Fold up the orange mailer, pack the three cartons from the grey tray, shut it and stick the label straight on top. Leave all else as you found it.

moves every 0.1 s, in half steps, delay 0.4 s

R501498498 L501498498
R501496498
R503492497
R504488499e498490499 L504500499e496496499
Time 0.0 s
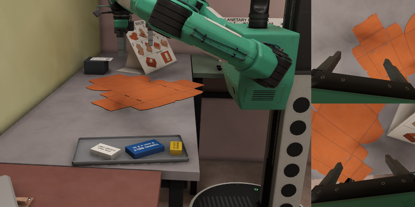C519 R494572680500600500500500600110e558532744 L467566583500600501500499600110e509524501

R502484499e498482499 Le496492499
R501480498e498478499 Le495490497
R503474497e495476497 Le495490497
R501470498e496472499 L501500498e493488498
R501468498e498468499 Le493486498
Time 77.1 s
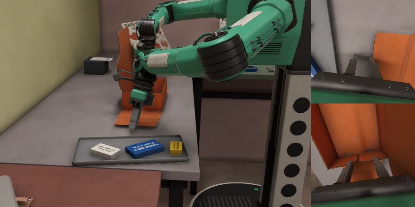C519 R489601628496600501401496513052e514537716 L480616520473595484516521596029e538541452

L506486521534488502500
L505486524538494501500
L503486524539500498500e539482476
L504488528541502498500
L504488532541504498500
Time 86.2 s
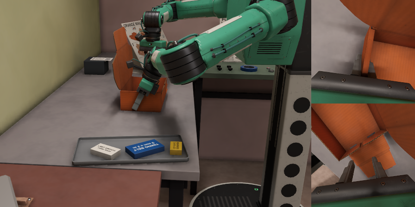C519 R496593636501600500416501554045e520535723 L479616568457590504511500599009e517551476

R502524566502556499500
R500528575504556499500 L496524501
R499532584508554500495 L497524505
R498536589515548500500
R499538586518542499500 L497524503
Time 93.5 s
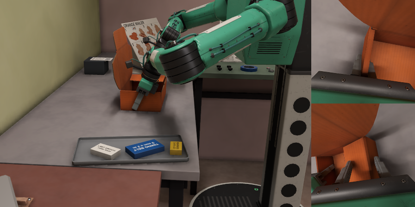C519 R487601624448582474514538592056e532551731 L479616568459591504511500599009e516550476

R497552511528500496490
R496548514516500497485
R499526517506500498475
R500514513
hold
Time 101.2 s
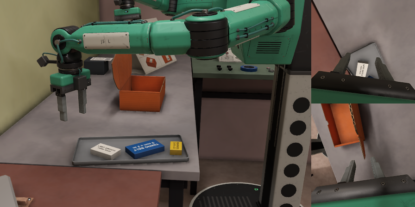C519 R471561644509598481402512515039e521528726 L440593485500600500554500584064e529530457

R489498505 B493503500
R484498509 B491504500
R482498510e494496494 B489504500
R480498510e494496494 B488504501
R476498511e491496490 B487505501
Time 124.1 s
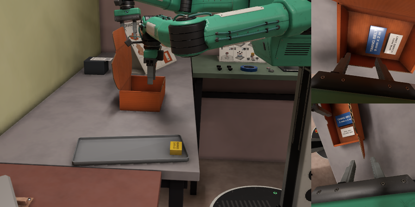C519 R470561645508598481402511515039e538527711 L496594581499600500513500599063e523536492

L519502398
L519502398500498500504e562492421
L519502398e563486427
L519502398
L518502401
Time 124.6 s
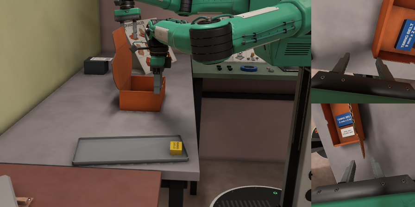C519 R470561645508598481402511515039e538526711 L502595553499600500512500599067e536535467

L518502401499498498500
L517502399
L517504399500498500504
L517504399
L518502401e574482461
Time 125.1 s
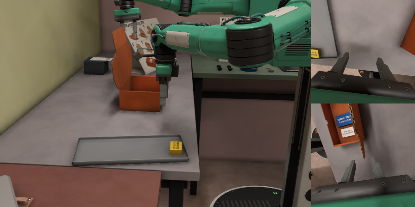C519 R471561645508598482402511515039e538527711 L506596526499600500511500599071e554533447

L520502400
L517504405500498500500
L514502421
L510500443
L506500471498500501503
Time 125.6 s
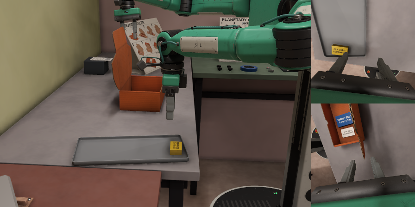C519 R471561645508598482402511515039e538527711 L511597498500600501510499600075e576530433

hold
hold
hold
hold
hold
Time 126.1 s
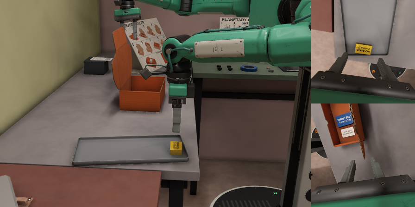C519 R471561645508598482402511515039e538526711 L514598480499600501509499600078e590527428

L502516501
L502536501500500500497
L502550501
L501550504
L501542504
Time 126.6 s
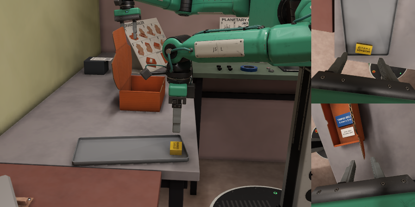C519 R470561645508598482402511515039e538526711 L514598480499600500509500600078e590527428

L502532501
L502528501
L502524501500500500497
L502520501
L501514502500500500497
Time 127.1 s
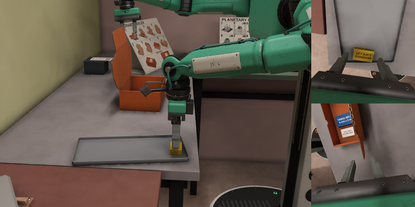C519 R470561645508598482402511515039e538526711 L514611480500600500509500600075e588531429

hold
L502500499500500500497
L502498499
L502498501500500500497
hold
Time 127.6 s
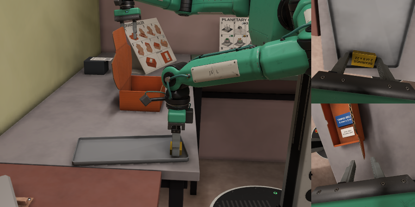C519 R470561645508598482402511515039e538526711 L514616480500600500509500600069e586533429

L501496502500500500497
hold
L502498501501500502497
hold
L502498499498500501497
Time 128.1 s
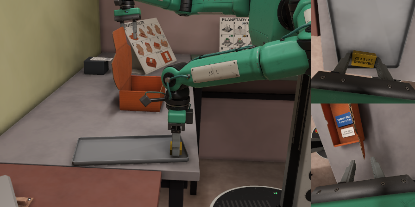C519 R470561645508598482402511515039e538526711 L514617480500600500509500600060e586533429

hold
L501496502500500500500
L502482501e498488499
L502464501
L499442511500504500500
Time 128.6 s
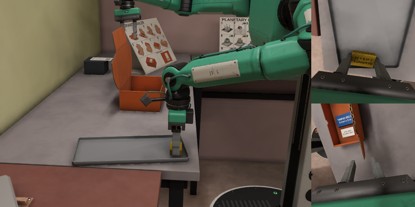C519 R471561645508598482402511515039e538526711 L514617480500600500509500600056e587533429

L497428526500512500500
L493428552500524500500
L488438577500536500500
L483450591498542501500
L482460593498544501500
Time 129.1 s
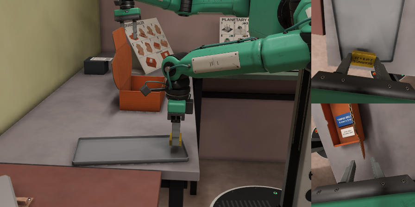C519 R471561645508598482402511515039e538527711 L514608481500600500511500599056e587530429

L482468593500544500500
L483474595500544500500e418498546
L483480595500544500500e419498550
L483484597500544500500e419498556
L482490599500544500500
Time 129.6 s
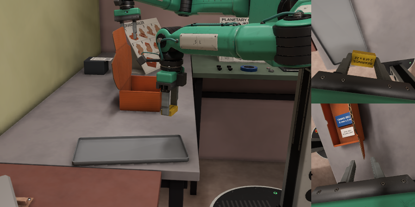C519 R470561645508598482402511515039e537527711 L510595500499600500541500591056e574529434

L480492600500544500500
L482496599500544500500
L481498598500544500500
L481498598500544500500
L483498595502544501500e441502581
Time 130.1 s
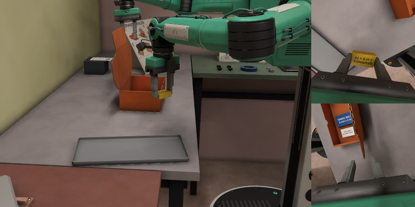C519 R470561645508598482402511515039e538526711 L504590529500600500577500564056e553529448

L485498594502544501500e448498576
L484498593501544502500
L482500591500544500500
L482500587500542500500
L488500571501534502500
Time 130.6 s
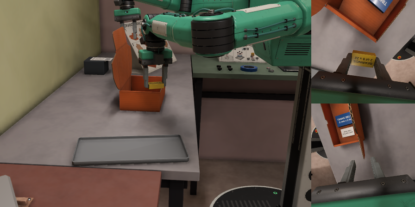C519 R470561645508598482402511515039e538526711 L498590555500600500596500527056e534531468

L492500550501524502500
L497500524501512502500
hold
hold
hold
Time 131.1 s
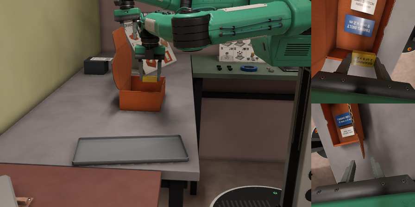C519 R470561645508598482402511515039e538527711 L493590578500600500600500490056e524531489

hold
hold
L503498495
hold
L501498498
hold
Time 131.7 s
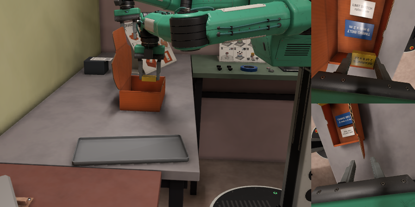C519 R470561645508598482402511515039e538527711 L493590580499600500599501487056e522531492

hold
L498522499
L493548498e500522508
L493572498e501532510
L491580498e503538510
L496572499
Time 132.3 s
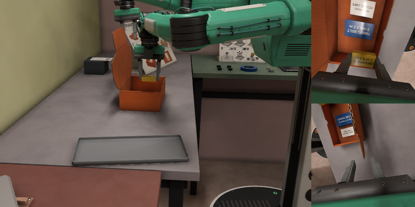C519 R470561645508598482402511515039e538527711 L493590579499600500599501487056e523532492

L498552499
L502540499
L502530499
L502522499
L499514498500500500508
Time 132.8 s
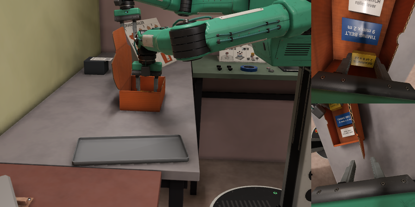C519 R470561645508598482402511515039e538527711 L490607579500600500599500487056e523540494

L501506498
hold
hold
L502496499
L502482499
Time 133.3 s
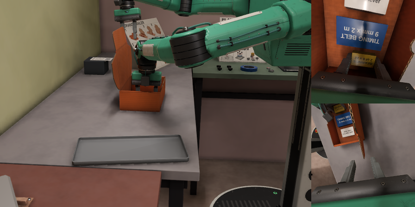C519 R470561645508598482402511515039e538527711 L490617579500600500599500487062e524544495

L504464499
L505442496
L508424498
L510408497e495450489
L510398491502498499497
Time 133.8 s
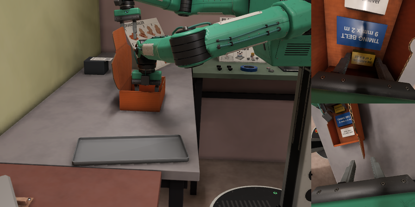C519 R470561645508598482402511515039e538527711 L490615579500600500599500487064e524544495

L508400472501500498500
L506408450503500495497
L501416433507500494500
L496422424508502493497
L484426427508502491500e526470446
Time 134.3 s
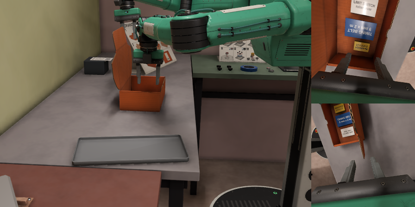C519 R470561645508598481402511515039e538527711 L492592578500600501599501488061e523533491

L468430441509502489497e517470466
L437442463509502489500
L413456480508500491497
L401470497508500493500
L400480501507500494497
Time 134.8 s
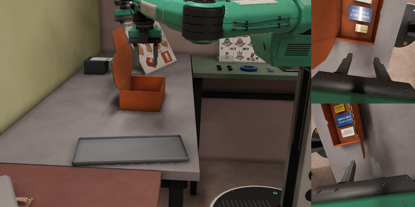C519 R471561645508598482402511515039e538527711 L491572562505600506599496487055e529524476

L418488504505500496500
L442494507504500499497e480492552
L472498504
L492498500
hold
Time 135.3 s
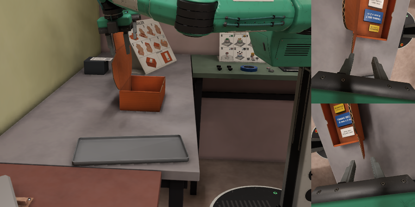C519 R470561645508598482402511515039e538527711 L465561557514598515598488485046e525520483

hold
hold
L502500499500500500497
R501506496 L502508501
R500522492 L503524503500502500500
R500536487499500498497 L504538505500502500497
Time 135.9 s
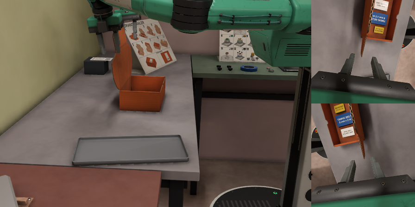C519 R471561645508598482402511515039e538527711 L459561557515598516598488485043e523519490

R500544487 L504546507
R501544489500500500492 L504544507500500500492
R503538491 L506538507
R504526493500500500494 L506528505501500502493
R505516496 L507516502
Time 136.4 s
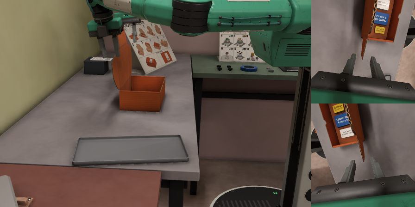C519 R470565644509598481402512515036e537529710 L459566558515598516598488484037e523521490

R505508496501500502478 L504510501500500500478
R503504497 L504506499
hold
L502502499
hold
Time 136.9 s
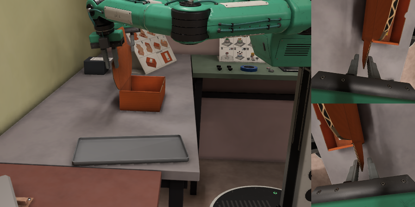C519 R470575642510598481402512515022e537533709 L460575560514598516598488484022e523527490

R502502499500500500500
R504502499500506500500 L504502501498494501500
R508500498502514499500 L508502500498486501500
R511500497502526499500e504494505 L512500498496476501500e505498488
R517500493504538499500 L518500499496466501500e506496484
R519498492504544499500 L521500500494460502500e506494484
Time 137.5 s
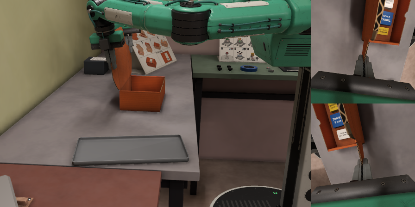C519 R470575642509598482402512514002e537534709 L460575560515598516598488484002e523527491

R518498490504546499500 L521500502494458502500
R516498491505546496500 L520500502494458500500
R516498489505546496500 L518500505494458500500
R517500487506546498500 L519500507494456500500
R517500487506548498500 L519500507494456502500
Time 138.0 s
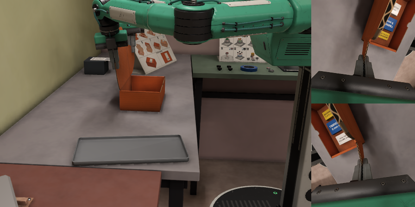C519 R474575641504598483409511539002e539532712 L463575560510598516599489509002e524526486

R514500485505546496500 L519502509494458502500
R512500484505546496500 L517502509494458500500e499492502
R512500484505546496500 L516502512494456500500
R510500484505546496500e487492485 L516502512494456500500
R507500483503546497500 L514502512494458500500
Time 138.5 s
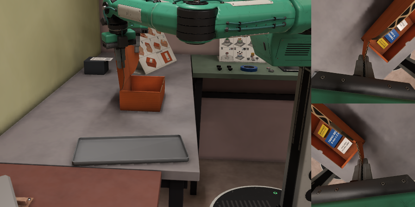C519 R478574638498599487433508574002e540532713 L468574561503599514587491547002e526525483

R507500483503548497500 L513502515494458500500
R505500482503548497500 L513502515494456500500
R505500482503546497500 L511502516494456500500
R503502482503546495500 L509502516494458500500
R501502483503548495500 L507502517494458502500
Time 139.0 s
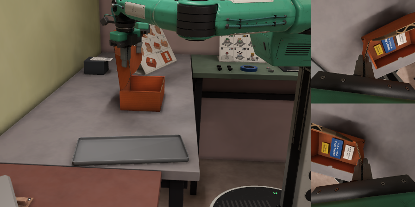C519 R480574633494600494468504595002e538531711 L472574564498600510562494578002e526523483

R499502484503548495500 L505504517494456502500e489492524
R499502484503546495500 L503504516494456502500
R498502486503542495500 L502504514494462502500
R499502490501534496500 L503504511494470502500
R501502496499522496500 L502504508496480501500
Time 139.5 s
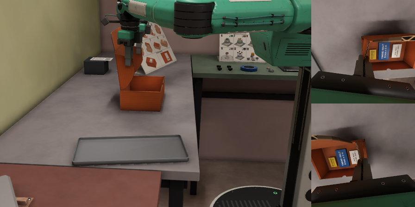C519 R480574628493600501510500599002e534531705 L474574569495600504527498596002e524522487

R502502499499512496500
hold
hold
R504502507495496497514
R505498509495486497530
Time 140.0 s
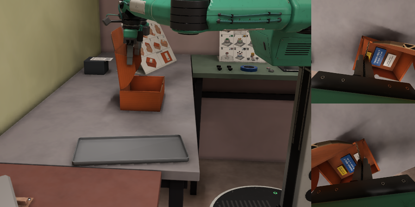C519 R479574624494600507540496592002e530530699 L474574572494600499497501600002e522520492

R505484511495476497500e506488513
R507466510495470497500e510484518
R507450517491476497500e513482523
R506444525486490494500
R500460529479510487500
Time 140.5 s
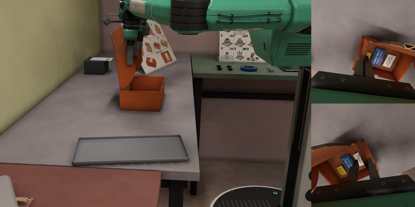C519 R480574625494600506539496592023e531531700 L474574572494600498497501600002e522520492

R497482530477528480500
R494496529476538476500
R494498527476538476500
R495498525476538476500
R494498523476538476500
